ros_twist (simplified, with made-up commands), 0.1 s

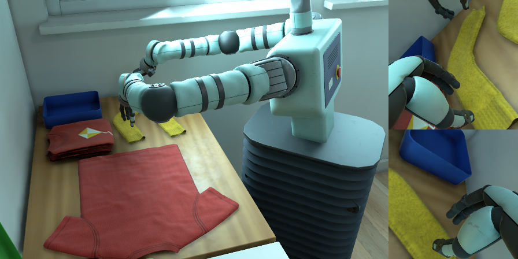R 667 68 847, 0 0 -100, 97 23 0, 34, tips 13 16 104, 18 63 106, 3 63 105. L 564 251 847, 0 0 -100, -85 53 0, 36, tips 13 -15 105, 18 -63 106, 3 -63 105. Base. Camera -192 1156 1536, 41 -74 -53, -88 -48 0

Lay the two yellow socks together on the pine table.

right_twist: {linear: {x: 0.010, y: -0.014, z: -0.087}, angular: {x: 0.01, y: -0.03, z: -0.07}}
right_gripper: {position: 0.034}
right_thumb: {thumb_x: 0.000, thumb_y: 0.000, thumb_z: 0.000}
right_index: {index_x: 0.000, index_y: 0.000, index_z: 0.000}
right_middle: {middle_x: 0.000, middle_y: 0.000, middle_z: 0.000}
left_twist: {linear: {x: -0.002, y: -0.011, z: -0.085}, angular: {x: 0.00, y: 0.00, z: 0.00}}
left_gripper: {position: 0.035}
left_thumb: {thumb_x: 0.000, thumb_y: 0.000, thumb_z: 0.000}
left_index: {index_x: 0.000, index_y: 0.000, index_z: 0.000}
left_middle: {middle_x: 0.000, middle_y: 0.000, middle_z: 0.000}
cmd_vel: {linear: {x: 0.000, y: 0.000}, angular: {z: 0.00}}
